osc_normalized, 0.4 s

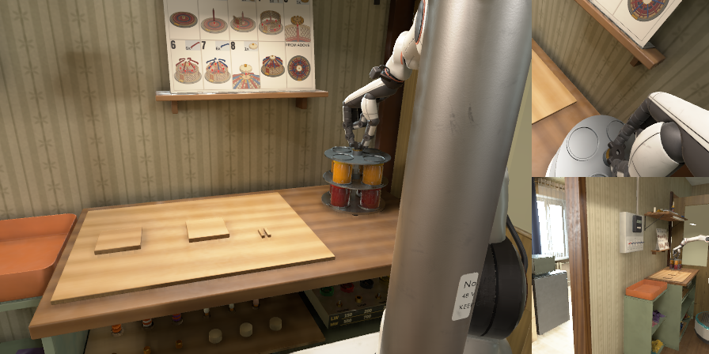R 706 -252 200, -1 2 -100, 96 27 0, 9, tips 14 43 175, 23 84 179, 9 62 91, -14 59 81, -31 59 73. Base. Camera -219 321 443, 90 -28 -32, -30 -96 1

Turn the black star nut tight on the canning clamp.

[0.006, 0.002, 0.000, 0.009, 0.001, -0.701, 0.99, 0.009, -0.004, -0.001, 0.000, 0.000, 0.000, 0.001, 0.015, -0.012, -0.001, 0.008, 0.000, -0.005, 0.007, -0.006, 0.000, 0.000, 0.000]
